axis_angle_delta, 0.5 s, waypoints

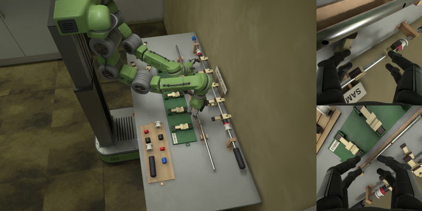R 488 -386 134, 0 0 -100, 71 71 0, 38, tips 18 -27 147, 18 27 146, -18 27 146, -18 -27 146. L 599 -27 67, 72 41 -56, -2 81 58, 88, tips 18 52 147, 18 -52 147, -18 -52 147, -18 52 147. Base. Camera 179 -1058 1231, 9 56 -82, 99 -17 -1

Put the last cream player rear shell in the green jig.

right position: 0.0 0.0 0.0; gripper: 3.9; thumb: 0.0 0.0 0.0; index: 0.0 -0.1 0.0; middle: 0.0 0.0 0.0; ring: 0.0 0.0 0.0
left position: -3.1 -2.8 2.4; rotation: 0.98 0.20 0.03 0.4; gripper: 8.8; thumb: 0.0 -0.1 0.0; index: 0.0 -0.1 0.0; middle: 0.0 0.1 0.0; ring: 0.0 0.0 0.0
base: 0.0 0.0 0.0
